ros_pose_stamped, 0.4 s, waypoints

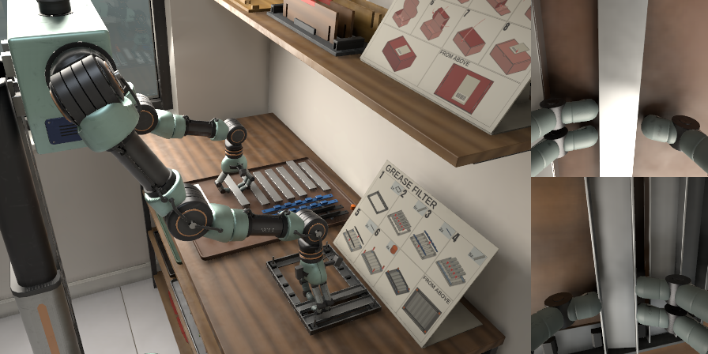R 529 -324 7, 4 -21 -98, -1 -98 21, 23, tips 0 -21 129, 12 19 130, -12 19 130. L 525 257 4, 0 0 -100, -100 0 0, 32, tips 0 25 129, 12 -24 130, -12 -24 130. Base. Camera 25 -1093 974, 35 77 -53, 92 -40 2
right_pose: {position: {x: 0.5292, y: -0.3238, z: 0.0069}, orientation: {x: 0.994, y: -0.001, z: 0.020, w: 0.104}}
right_gripper: {position: 0.0230}
right_thumb: {thumb_x: 0.0000, thumb_y: -0.0214, thumb_z: 0.1286}
right_index: {index_x: 0.0115, index_y: 0.0185, index_z: 0.1301}
right_middle: {middle_x: -0.0115, middle_y: 0.0189, middle_z: 0.1297}
left_pose: {position: {x: 0.5251, y: 0.2572, z: 0.0040}, orientation: {x: -0.708, y: 0.706, z: 0.001, w: 0.001}}
left_gripper: {position: 0.0318}
left_thumb: {thumb_x: 0.0000, thumb_y: 0.0251, thumb_z: 0.1291}
left_index: {index_x: 0.0115, index_y: -0.0237, index_z: 0.1301}
left_middle: {middle_x: -0.0115, middle_y: -0.0239, middle_z: 0.1301}
base: {forward: 0.0000, left: 0.0000, turn_left: 0.000}

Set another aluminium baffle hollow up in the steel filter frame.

right_pose: {position: {x: 0.5295, y: -0.3239, z: 0.0069}, orientation: {x: 0.994, y: -0.001, z: 0.021, w: 0.104}}
right_gripper: {position: 0.0268}
right_thumb: {thumb_x: 0.0000, thumb_y: -0.0239, thumb_z: 0.1290}
right_index: {index_x: 0.0115, index_y: 0.0207, index_z: 0.1302}
right_middle: {middle_x: -0.0115, middle_y: 0.0211, middle_z: 0.1300}
left_pose: {position: {x: 0.5247, y: 0.2573, z: 0.0028}, orientation: {x: -0.708, y: 0.706, z: 0.001, w: 0.001}}
left_gripper: {position: 0.0202}
left_thumb: {thumb_x: 0.0000, thumb_y: 0.0195, thumb_z: 0.1296}
left_index: {index_x: 0.0115, index_y: -0.0169, index_z: 0.1305}
left_middle: {middle_x: -0.0115, middle_y: -0.0169, middle_z: 0.1305}
